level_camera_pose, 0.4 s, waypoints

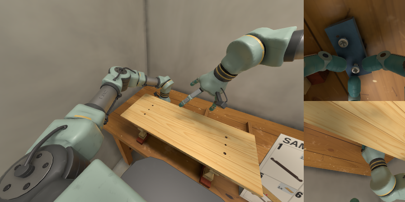R 195 285 353, -19 92 35, -83 -34 45, 142, tips 0 -82 147, 71 41 146, -71 41 147. L 76 552 518, -4 100 -6, 38 7 92, 24, tips 0 20 133, 17 -10 132, -17 -10 132. Base. Head 32 40. Camera 575, 0 65 76, 100 0 0
R549571338481592535417466545142t500500500i500500500m500500500 L519638379496600494538507592024t500500500i500500500m500500500 B500500500 E500500

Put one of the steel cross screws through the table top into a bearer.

L519639379496600494538507592015t500495500i496503500m504502500
